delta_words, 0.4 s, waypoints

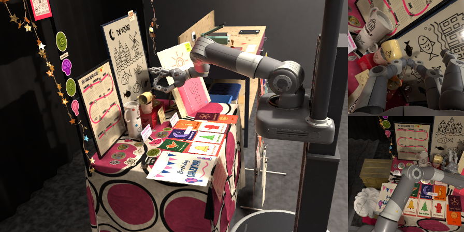R -153 668 1777, -96 26 -4, -24 -78 59, 0, tips 0 -10 175, 30 95 176, 0 10 177, -30 95 176. Camera 913, -3 44 90, 100 8 0

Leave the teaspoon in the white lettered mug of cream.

R left 8 up 41 near 40 tipaway 10 ccw 1 tipleft 3 open 1t500515493m500475487r500500500
